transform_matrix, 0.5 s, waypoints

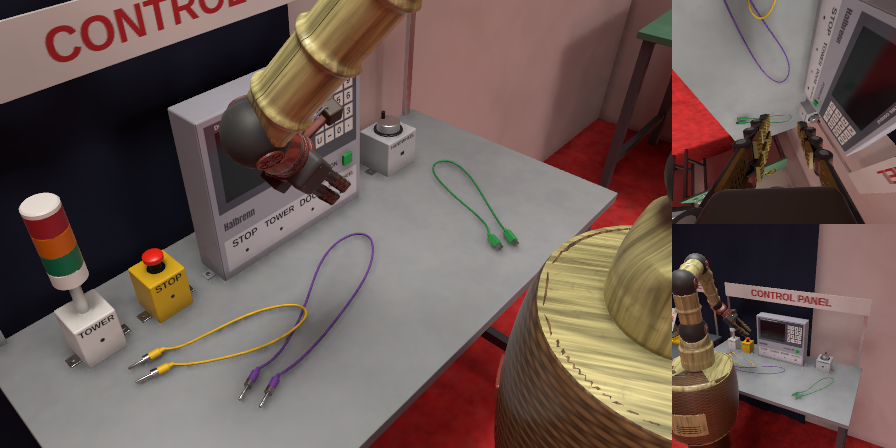R 520 -162 1195, 0 -71 -70, 87 -35 35, 39. Base. Camera 222 556 1735, 28 -72 -63, -94 -35 -2
matrix: 0.493 0.870 -0.004 0.520 0.611 -0.349 -0.710 -0.162 -0.619 0.347 -0.704 1.195; gripper: 0.039
base: 0.000 0.000 0.000

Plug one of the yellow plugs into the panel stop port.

matrix: 0.502 0.862 0.067 0.658 0.825 -0.454 -0.337 -0.071 -0.260 0.224 -0.939 1.081; gripper: 0.028
